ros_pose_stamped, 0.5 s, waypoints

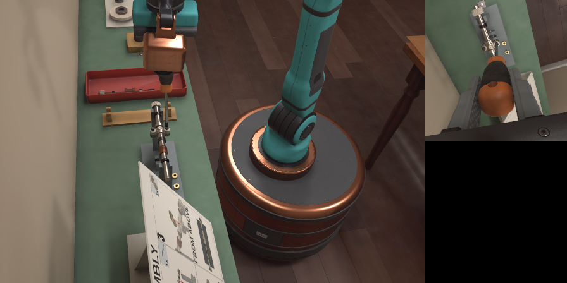R 599 214 1181, 0 0 -100, -96 27 0, 31. Camera 783 827 1684, -29 -59 -75, -93 36 8
pose: {position: {x: 0.5995, y: 0.2136, z: 1.1811}, orientation: {x: 0.603, y: -0.798, z: 0.001, w: 0.001}}
gripper: {position: 0.0313}

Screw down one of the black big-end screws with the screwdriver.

pose: {position: {x: 0.6023, y: 0.2132, z: 1.1768}, orientation: {x: 0.827, y: -0.562, z: -0.003, w: 0.003}}
gripper: {position: 0.0001}
